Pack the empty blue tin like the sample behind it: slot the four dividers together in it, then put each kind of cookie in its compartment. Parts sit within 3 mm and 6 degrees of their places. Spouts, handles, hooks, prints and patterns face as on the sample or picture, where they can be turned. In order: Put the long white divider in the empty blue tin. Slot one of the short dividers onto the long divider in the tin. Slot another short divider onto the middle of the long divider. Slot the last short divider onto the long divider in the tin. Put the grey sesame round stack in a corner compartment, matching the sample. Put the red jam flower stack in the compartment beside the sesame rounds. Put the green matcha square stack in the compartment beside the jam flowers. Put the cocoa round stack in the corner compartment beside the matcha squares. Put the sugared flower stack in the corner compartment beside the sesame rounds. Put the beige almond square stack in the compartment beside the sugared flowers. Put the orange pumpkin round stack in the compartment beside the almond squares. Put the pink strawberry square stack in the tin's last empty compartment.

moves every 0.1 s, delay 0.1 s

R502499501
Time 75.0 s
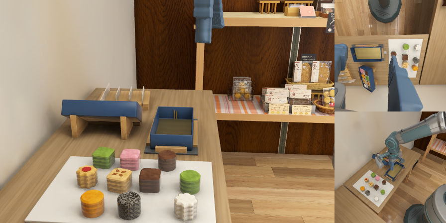C521 R519530433500600500462500407090e601416441

B502498500
B506492500
B511483500
B517474499
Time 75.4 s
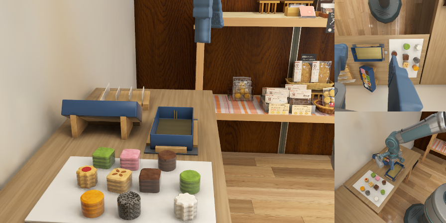C521 R519530434500600500462500407090e600416443

R501498503 B523466499
B528459499
R501499500 B531453499
B534448498
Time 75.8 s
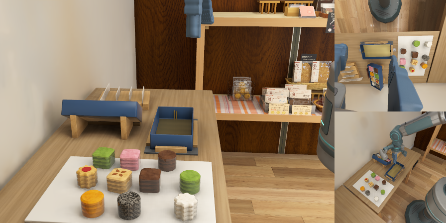C521 R515530454500600500462500408090e597416459

B537444498
B538442498
B539442498
B538443498
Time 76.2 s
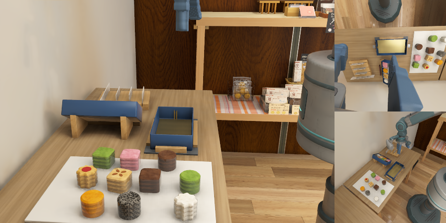C521 R509530482500600500461500408090e592416486

B537445499
B535448499
B532453498
B527459498
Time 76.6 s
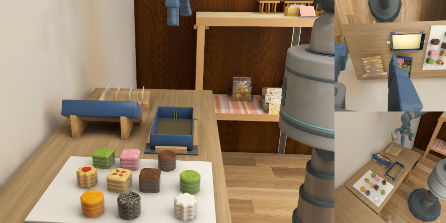C521 R504530510500600500461500408090e586416514

B523466499
B518473500
B512482500
B506491499
